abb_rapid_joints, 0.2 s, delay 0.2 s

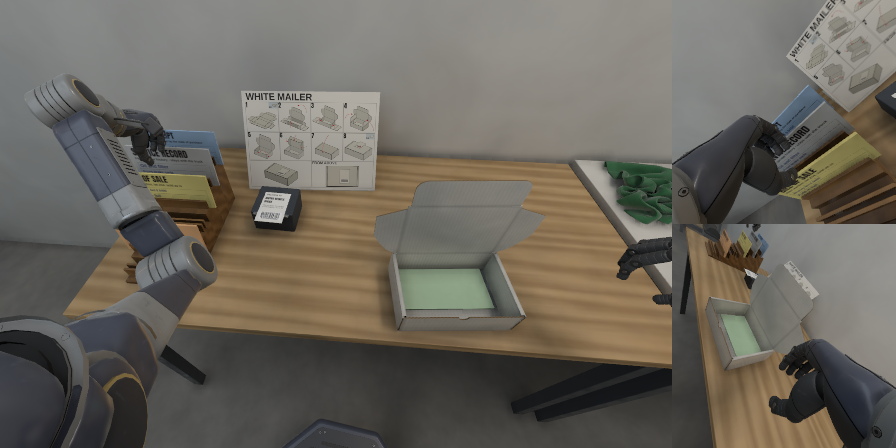R joints 83 70 -63 73 106 -89 -64, 449 -443 1007, 10 14 -99, 62 77 17, 42, tips 15 19 124, 21 76 125, 4 76 125, -13 76 122, -28 78 109. L joints 27 59 20 72 0 -86 -41, 579 543 1041, 11 22 -97, -98 -12 -13, 29, tips 15 -25 124, 21 -69 125, 4 -69 125, -13 -69 122, -27 -71 110. Torso joints 581. Base. Head 11 49. Camera 110 15 1439, 64 13 -75, 20 -98 0
T_ROB_R: MoveAbsJ [83.5,70.3,-63.3,73.2,105.8,-88.9,-64.0], vmax, fine, tool0;
T_ROB_R: g_MoveTo 41.9;
T_ROB_R: Set_thumb [14.9,18.6,123.9];
T_ROB_R: Set_index [21.3,75.5,125.3];
T_ROB_R: Set_middle [4.2,75.5,125.3];
T_ROB_R: Set_ring [-12.8,76.0,121.7];
T_ROB_R: Set_little [-27.8,77.9,109.4];
T_ROB_L: MoveAbsJ [27.2,59.5,19.7,71.8,0.4,-86.2,-40.5], vmax, fine, tool0;
T_ROB_L: g_MoveTo 29.2;
T_ROB_L: Set_thumb [15.0,-24.6,124.1];
T_ROB_L: Set_index [21.0,-68.8,125.2];
T_ROB_L: Set_middle [3.9,-68.8,125.1];
T_ROB_L: Set_ring [-12.6,-69.2,121.5];
T_ROB_L: Set_little [-27.1,-71.4,109.5];
Set_torso [580.8];
Set_base [0.0,0.0,0.0];
Set_head [11.5,48.8];

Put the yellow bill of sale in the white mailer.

T_ROB_R: g_MoveTo 42.1;
T_ROB_R: Set_thumb [15.0,19.2,123.9];
T_ROB_R: Set_index [21.3,75.6,125.2];
T_ROB_R: Set_middle [4.2,75.0,125.2];
T_ROB_R: Set_ring [-12.8,75.3,121.7];
T_ROB_R: Set_little [-27.7,78.1,109.4];
T_ROB_L: MoveAbsJ [26.9,55.3,22.0,70.7,1.3,-80.9,-43.1], vmax, fine, tool0;
T_ROB_L: Set_thumb [15.2,-24.4,124.1];
T_ROB_L: Set_index [21.7,-68.7,125.4];
T_ROB_L: Set_middle [3.9,-68.7,125.1];
T_ROB_L: Set_ring [-12.6,-69.1,121.6];
T_ROB_L: Set_little [-27.1,-72.0,109.5];
Set_base [-0.1,-0.2,0.0];
Set_head [11.4,48.8];
